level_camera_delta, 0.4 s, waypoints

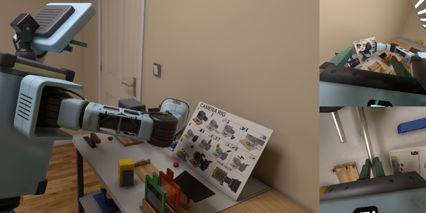R 56 537 1152, -15 96 24, 85 -1 53, 14. L -352 108 1177, 96 15 -24, -25 9 -96, 110. Base. Camera 1474, 2 29 96, 100 -6 0

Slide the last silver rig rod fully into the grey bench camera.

R486501521500500501487 L500500501500500500500 B500500500
